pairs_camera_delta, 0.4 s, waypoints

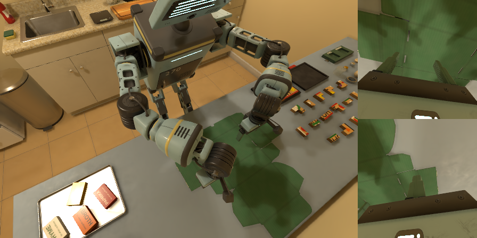R 115 226 605, 2 56 83, -87 42 -27, 0. L 312 66 745, 2 56 83, -86 43 -27, 90. Base. Camera 1584, -2 -57 -82

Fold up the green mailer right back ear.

R: position x=+13 y=+37 z=+23 rotation rx=-0.5 ry=+0.0 rz=-0.1 | L: position x=+0 y=+10 z=+13 rotation rx=-0.3 ry=-0.1 rz=+0.0
